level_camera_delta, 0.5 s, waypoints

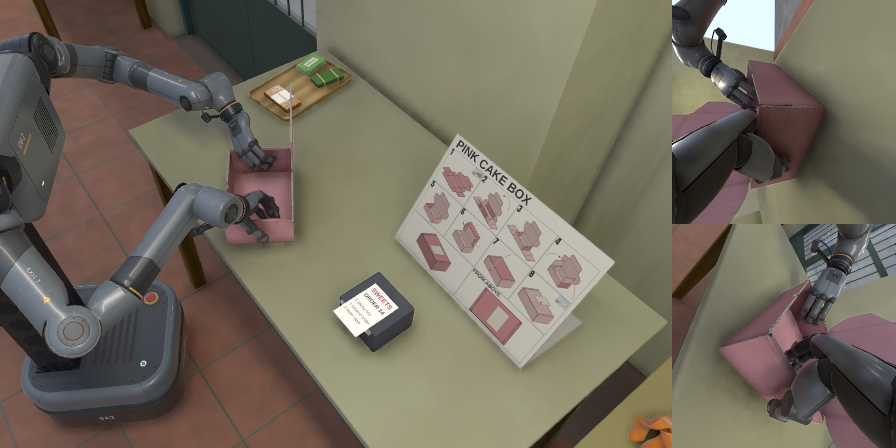R -171 1062 861, 46 89 -2, -4 4 100, 54, tips 17 17 123, 27 88 125, 6 89 125, -15 70 121. L -187 1067 1098, 67 74 4, -6 0 100, 4, tips 14 -45 122, 25 -65 123, 6 -66 123, -14 -66 120. Base. Camera 1107, 0 77 63, 100 0 0

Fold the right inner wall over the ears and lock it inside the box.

R504503489507497499495t500504500i500500500m500500500r500501500 L500500500500500500496t504474487i499515494m500507497r501504499
